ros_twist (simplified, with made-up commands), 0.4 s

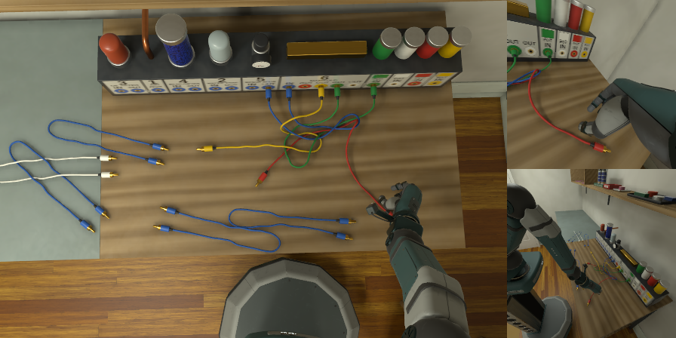R 525 -94 92, 16 27 -95, 77 -63 -5, 14, tips 15 27 124, 15 67 126, 7 44 75. Base. Camera 366 235 1276, 13 2 -99, 19 -98 1

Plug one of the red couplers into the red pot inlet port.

twist: {linear: {x: -0.101, y: -0.087, z: -0.095}, angular: {x: -0.48, y: 0.08, z: 0.38}}
gripper: {position: 0.013}
thumb: {thumb_x: 0.000, thumb_y: 0.000, thumb_z: 0.000}
index: {index_x: 0.000, index_y: 0.000, index_z: 0.000}
middle: {middle_x: 0.000, middle_y: 0.000, middle_z: 0.000}
cmd_vel: {linear: {x: 0.000, y: 0.000}, angular: {z: 0.000}}
